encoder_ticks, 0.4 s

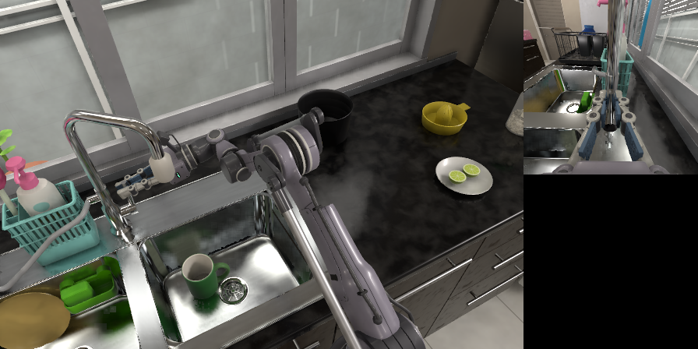R joints -5 54 133 80 85 -90, 563 279 988, 1 98 -17, 100 -1 2, 11. Camera -123 222 1616, 65 -27 -71, -44 -90 -6
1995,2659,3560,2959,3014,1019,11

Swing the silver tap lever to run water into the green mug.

1994,2626,3618,2966,2983,854,1
